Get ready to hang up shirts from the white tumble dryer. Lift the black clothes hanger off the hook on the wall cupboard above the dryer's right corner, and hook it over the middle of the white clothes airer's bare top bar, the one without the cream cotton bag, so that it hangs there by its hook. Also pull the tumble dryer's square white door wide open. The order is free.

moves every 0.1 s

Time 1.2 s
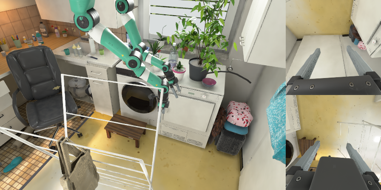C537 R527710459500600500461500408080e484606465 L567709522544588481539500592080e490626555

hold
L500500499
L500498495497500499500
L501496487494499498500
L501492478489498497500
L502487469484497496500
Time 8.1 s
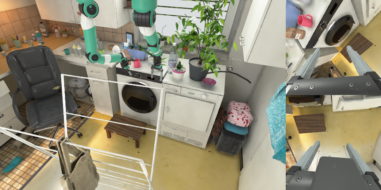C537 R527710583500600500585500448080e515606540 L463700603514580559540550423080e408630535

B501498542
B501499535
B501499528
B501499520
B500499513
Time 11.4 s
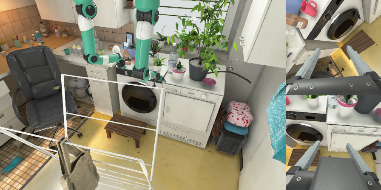C537 R534700560532566568591500458080e493627471 L454700603507580560549550428080e406630529

hold
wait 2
R500502500 L500502500
R500506500e500506500 L500506500e500506500
R500511500e500511500 L500511500e500511500
R500516500e500517499 L500516500e500518500
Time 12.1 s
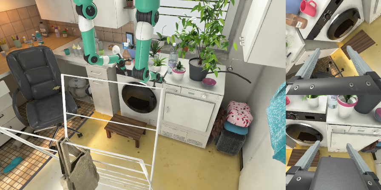C537 R534702560532566568591500458080e493629471 L454702603507580560549550428080e406632529

R500520500e500521499 L500520500e500521500
R500525500e501524500 L500525500e500524500
R500530500e501526502 L500529500e501525501
R500531500e502526503 L500531500e501525501
R500528500e501526502 L500528500e501525501
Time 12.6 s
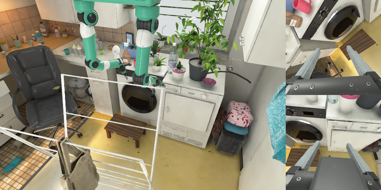C537 R534714560532565569591500458080e493639472 L454713603507580560549550428080e407642529

R500525500e500525500 L500525500e500525500
R500524500e500525499 L500524500e500525500
R500526500e500525500 L500525500e500525500
R500526500e500525500 L500526500e500525500
R500525500e500525500 L500525500e500525500
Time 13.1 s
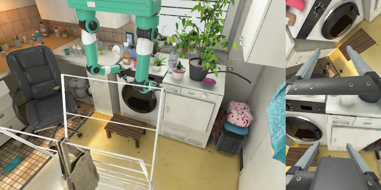C537 R534725560532566568591500458080e493650472 L454724603507580560549550428080e407653530

R500524500e500525499 L500524500e500525500
R500525500e500525499 L500525500e500525500
R500525500e500525499 L500525500e500525500
R500526500e500525500 L500526500e500525500
R500525500e500525500 L500524500e500525500
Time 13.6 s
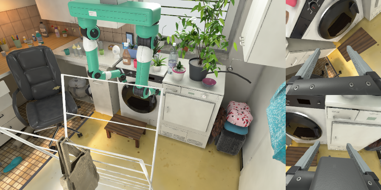C537 R534736560532566568591500458080e493661472 L454736603507580560549550428080e407664530

R500524500e500525499 L500524500e500525500
R500524500e500525499 L500525500e500525500
R500524500e500525499 L500525500e500525500
R500525500e500525500 L500525500e500525500
R500525500e500525500 L500525500e500525500
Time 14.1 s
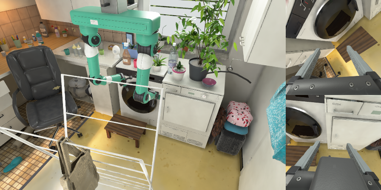C537 R534747560532566568591500458080e493673472 L454747603507580560549550428080e407676530

R500526500e500525500 L500525500e500525500
R500525500e500525499 L500525500e500525500
R500525500e500525500 L500525500e500525500
R500525500e500525499 L500525500e500525500
R500526499e500525500 L500525500e500525500
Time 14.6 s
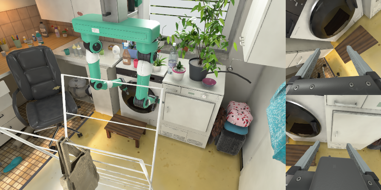C537 R534759560532566568591500458080e493684472 L454758603507580560549550428080e407687530

R500525500e500525499 L500524500e500525500
R500524500e500525499 L500524500e500525500
R500522500e500525498 L500523500e499525499
R500519500e499524497 L500520500e498525499
R500515500e499519497 L500515500e498520499
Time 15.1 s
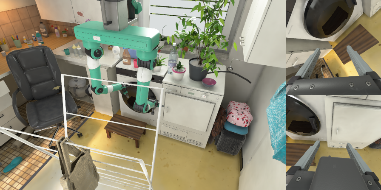C537 R534769560532566568591500458080e493695471 L454768603507580560549550428080e406698529

R500509500e500512498 L500509500e499513499
hold
hold
R500501500
hold
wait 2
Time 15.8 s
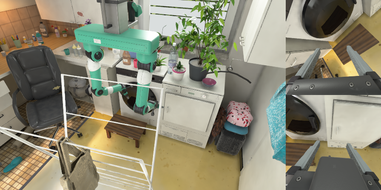C537 R534771560532566568591500458080e492698471 L454770603507580560549550428080e406701529

L500501500
R500503500e500503500 L500503500e500503500
R500507500e500507500 L500507500e500507500
R500513500e500513500 L500513500e500513500
R500518500e500518500 L500518500e500518500
R500522500e500523500 L500523500e500522500
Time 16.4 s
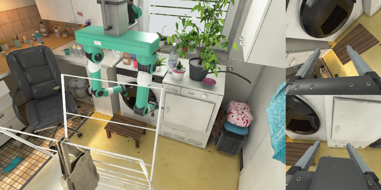C537 R534775560532566568591500458080e493702471 L454774603507580560549550428080e406705529

R500527500e501525501 L500526500e500525500
R500531500e502527503 L500531500e501526501
R500531500e502527502 L500530500e501526501
R500529500e501526501 L500529500e501526501
R500526500e500526500 L500526500e500525500
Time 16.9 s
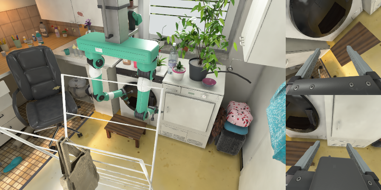C537 R534788560532565569591500458080e493713472 L454787603507580560549550428080e407716530

R500526500e500525500 L500526500e500525500
R500524500e500525499 L500524500e500525500
R500525500e500525500 L500525500e500525500
R500524500e500525499 L500524500e500525500
R500526500e500525500 L500526500e500525500
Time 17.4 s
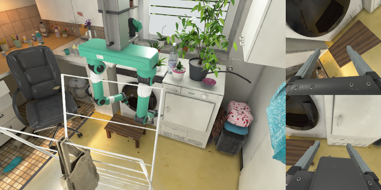C537 R534799560532566568591500458080e493724472 L454798603507580560549550428080e407727530

R500525500e500525500 L500525500e500525500
R500526500e500525500 L500526500e500525500
R500525500e500525500 L500525500e500525500
R500525500e500525499 L500524500e500525500
R500525500e500525500 L500525500e500525500
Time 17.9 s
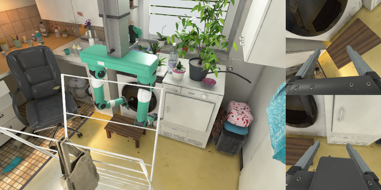C537 R534810560532566568591500458080e493736472 L454810603507580560549550428080e407739530

R500524500e500525499 L500525500e500525500
R500525500e500525499 L500526500e500525500
R500525500e500525500 L500525500e500525500
R500526500e500525500 L500525500e500525500
R500525500e500525500 L500525500e500525500
